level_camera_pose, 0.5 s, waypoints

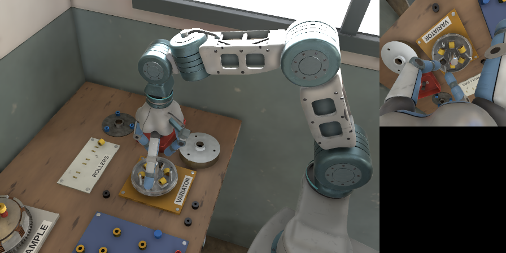R -41 657 603, 0 100 0, -99 0 15, 21, tips 0 -20 158, 124 0 138, 0 20 158, -124 0 138. Camera 764, 4 69 72, 100 -5 0
R490664401500600500401500515021t500500500i500500500m500500500r500500500

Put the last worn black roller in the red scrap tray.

R490677401500600500401500514021r501500500
